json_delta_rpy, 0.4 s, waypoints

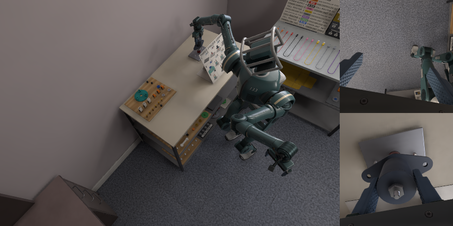R 9 -762 155, -1 0 -100, -92 -38 1, 56. L 314 475 379, 0 0 -100, 0 -100 0, 110. Base. Camera 800 590 1548, -13 -51 -85, -87 47 -15

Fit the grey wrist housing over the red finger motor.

{"right": {"position": {"x": 2.4, "y": 0.6, "z": -35.2}, "grip": 0.42}, "left": {"position": {"x": 0.2, "y": -0.2, "z": -0.2}}}
